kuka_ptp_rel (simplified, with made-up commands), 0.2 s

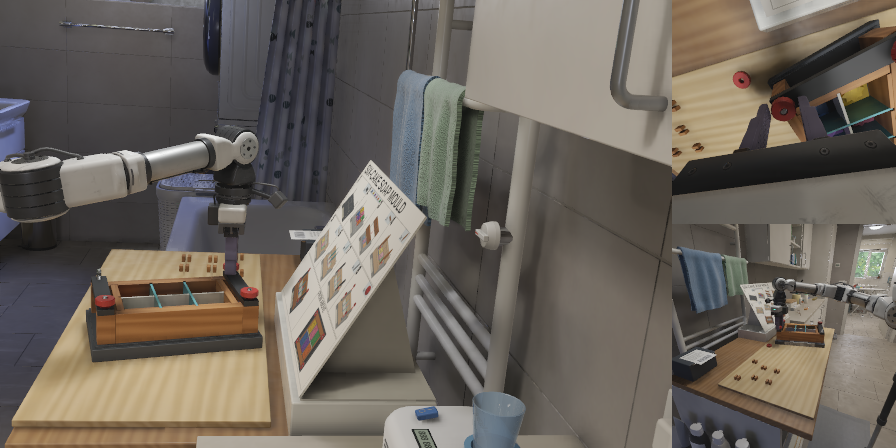R joints 55 95 -82 95 -85 97 -137, 767 -70 115, 0 0 -100, -5 -100 0, 37. Torso joints 616. Camera 760 -1424 552, 14 96 -25, 99 -13 7

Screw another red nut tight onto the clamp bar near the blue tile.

PTP_REL {A1 0.17, A2 -0.33, A3 0.31, A4 0.17, A5 -0.23, A6 0.03, A7 -12.75}
GRIP(0.0)
